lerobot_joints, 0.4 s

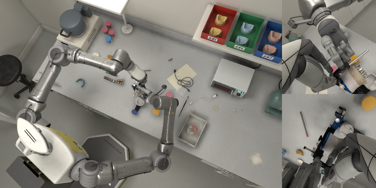R joints 47 47 -24 87 -77 83 -54, 622 -106 266, 0 100 -5, 0 -5 -100, 0, tips 18 41 122, 21 59 124, 7 49 67, -11 47 60. L joints 98 34 -75 87 109 -55 -15, 656 -102 279, 3 2 -100, -8 100 1, 3, tips 16 -37 134, 18 -64 136, 7 -48 76, -11 -43 68. Torso joints 751. Base. Camera 359 -541 1599, 17 28 -95, 61 -78 -12
{"right_j1.pos": 47.1, "right_j2.pos": 46.8, "right_j3.pos": -24.4, "right_j4.pos": 87.0, "right_j5.pos": -76.8, "right_j6.pos": 83.2, "right_j7.pos": -53.9, "right_grip.pos": 0, "right_thumb_x.pos": 18.1, "right_thumb_y.pos": 40.7, "right_thumb_z.pos": 121.7, "right_index_x.pos": 21.0, "right_index_y.pos": 59.5, "right_index_z.pos": 123.5, "right_middle_x.pos": 6.8, "right_middle_y.pos": 48.8, "right_middle_z.pos": 67.4, "right_ring_x.pos": -11.0, "right_ring_y.pos": 46.7, "right_ring_z.pos": 59.6, "left_j1.pos": 98.1, "left_j2.pos": 34.1, "left_j3.pos": -75.4, "left_j4.pos": 87.0, "left_j5.pos": 109.0, "left_j6.pos": -55.0, "left_j7.pos": -15.0, "left_grip.pos": 3, "left_thumb_x.pos": 16.2, "left_thumb_y.pos": -36.6, "left_thumb_z.pos": 134.4, "left_index_x.pos": 17.6, "left_index_y.pos": -64.4, "left_index_z.pos": 135.9, "left_middle_x.pos": 7.2, "left_middle_y.pos": -47.5, "left_middle_z.pos": 76.1, "left_ring_x.pos": -10.6, "left_ring_y.pos": -43.4, "left_ring_z.pos": 68.0, "t1.pos": 750.7, "forward.pos": 0.0, "left.pos": 0.0, "turn_left.pos": 0.0}

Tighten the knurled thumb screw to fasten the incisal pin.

{"right_j1.pos": 47.1, "right_j2.pos": 46.7, "right_j3.pos": -24.4, "right_j4.pos": 86.8, "right_j5.pos": -76.9, "right_j6.pos": 83.2, "right_j7.pos": -54.1, "right_grip.pos": 0, "right_thumb_x.pos": 24.1, "right_thumb_y.pos": 59.7, "right_thumb_z.pos": 112.7, "right_index_x.pos": 22.2, "right_index_y.pos": 42.6, "right_index_z.pos": 113.5, "right_middle_x.pos": 6.8, "right_middle_y.pos": 48.9, "right_middle_z.pos": 67.4, "right_ring_x.pos": -11.0, "right_ring_y.pos": 46.8, "right_ring_z.pos": 60.0, "left_j1.pos": 106.8, "left_j2.pos": 37.7, "left_j3.pos": -92.1, "left_j4.pos": 101.5, "left_j5.pos": 79.6, "left_j6.pos": -44.3, "left_j7.pos": 46.8, "left_grip.pos": 1, "left_thumb_x.pos": 16.8, "left_thumb_y.pos": -39.1, "left_thumb_z.pos": 134.5, "left_index_x.pos": 17.5, "left_index_y.pos": -62.1, "left_index_z.pos": 135.9, "left_middle_x.pos": 6.2, "left_middle_y.pos": -46.5, "left_middle_z.pos": 80.1, "left_ring_x.pos": -10.6, "left_ring_y.pos": -43.4, "left_ring_z.pos": 70.5, "t1.pos": 750.5, "forward.pos": 0.0, "left.pos": 0.1, "turn_left.pos": 0.0}
